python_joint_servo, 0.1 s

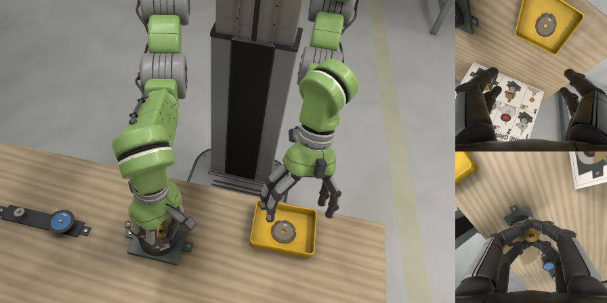R joints -16 48 0 68 111 158 149, 625 -44 160, 0 0 -100, 93 -37 0, 0, tips 19 -5 146, 18 8 146, -18 8 146, -18 -6 146. L joints 1 -22 69 82 128 136 63, 522 208 195, 38 1 -93, -41 90 -15, 109, tips 19 62 147, 18 -62 147, -18 -62 147, -18 62 147. Torso joints 781. Base. Camera 941 148 859, -61 -13 -78, -25 97 3
right.servo_j([-0.277, 0.841, -0.002, 1.194, 1.939, 2.756, 2.595])
right.gripper.move(0.000)
right.move_thumb(0.019, -0.005, 0.146)
right.move_index(0.018, 0.008, 0.146)
right.move_middle(-0.018, 0.008, 0.146)
right.move_ring(-0.018, -0.006, 0.146)
left.servo_j([0.020, -0.383, 1.211, 1.429, 2.242, 2.379, 1.104])
left.gripper.move(0.109)
left.move_thumb(0.019, 0.062, 0.147)
left.move_index(0.018, -0.062, 0.147)
left.move_middle(-0.018, -0.062, 0.147)
left.move_ring(-0.018, 0.062, 0.147)
torso.move(0.781)
base.move(0.000, 0.000, 0.000)

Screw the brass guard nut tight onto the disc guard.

right.servo_j([-0.276, 0.840, 0.006, 1.189, 1.933, 2.763, 2.553])
right.gripper.move(0.004)
right.move_thumb(0.018, -0.012, 0.146)
right.move_index(0.018, 0.012, 0.146)
right.move_middle(-0.018, 0.012, 0.146)
right.move_ring(-0.018, -0.012, 0.146)
left.servo_j([0.020, -0.384, 1.212, 1.430, 2.241, 2.380, 1.103])
left.move_thumb(0.019, 0.063, 0.147)
left.move_index(0.018, -0.063, 0.147)
